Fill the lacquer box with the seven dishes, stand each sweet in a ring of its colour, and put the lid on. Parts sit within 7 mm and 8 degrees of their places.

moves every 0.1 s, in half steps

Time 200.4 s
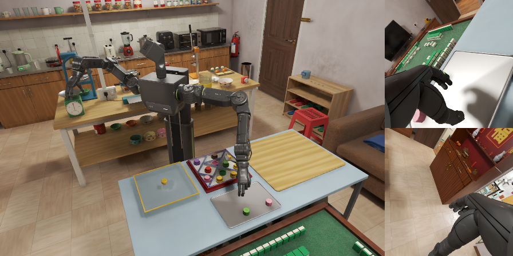C531 R312635591500600500456500410081t513490603i518589604m503590605r489590602l476588586e342613681 L550720462499600501500499600052t513493604i520428606m505428606r492466555l482467550e558639549

L523512367498468496500
L520518382499472497500
L514518414498480499500
L511514445498486499500
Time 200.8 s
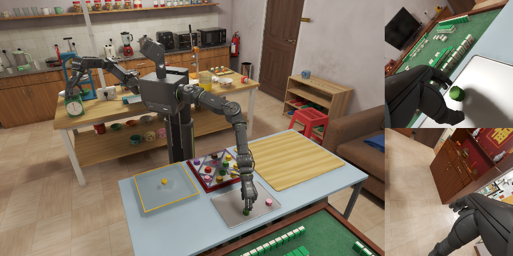C531 R312635591500600500456500410081t513490603i518589604m503590605r489590602l476588586e342613681 L553722443499600501484499599052t513493604i520428606m505428606r492466555l482467550e546647533

L507508474
hold
hold
hold
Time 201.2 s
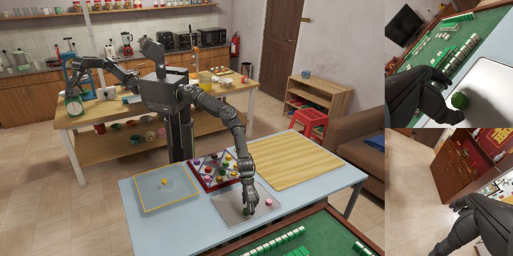C531 R312635591500600500456500410081t513490603i518589604m503590605r489590602l476588586e342613681 L554723439499600500481500598052t513493604i520428606m505428606r492466555l482467550e542650530

hold
L499506502t500497500i500502500m500503500
L499512502t500494500i500504500m500505500
L498520503i500504500m500505500
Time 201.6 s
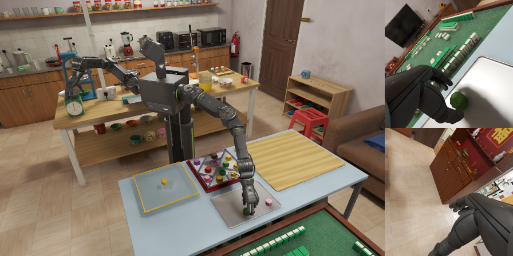C531 R312635591500600500456500410081t513490603i518589604m503590605r489590602l476588586e342613681 L554725439500600500481500598045t513489604i520431606m505432606r492466555l482467550e542650530

L501522503t500495500i500505500m500506500
L501518503t500496500i500505500m500506500
Lt500496500i500505499m500506499
Lt499496500i500506499m500506499
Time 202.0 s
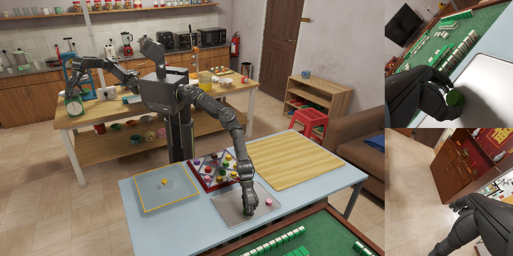C531 R312635591500600500456500410081t513490603i518589604m503590605r489590602l476588586e342613681 L554728439500600500481500598033t513484604i520437605m505439605r492466555l482467550e541652529

Lt499496500i500505500m500506500
Lt500496500
Lt500496500i500504500m500505500
Lt500501500i500505500m500501500
